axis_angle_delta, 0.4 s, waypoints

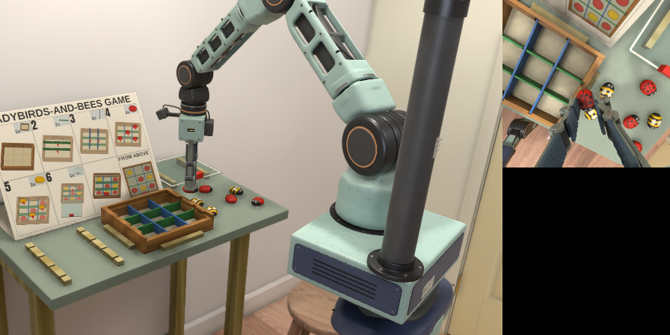R 573 -118 94, 0 0 -100, 58 -81 0, 25. Camera -354 959 731, 52 -76 -38, -80 -59 8

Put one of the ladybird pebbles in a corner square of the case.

position: 3.8 3.1 0.0; rotation: 0.01 0.00 1.00 33.5; gripper: 2.0
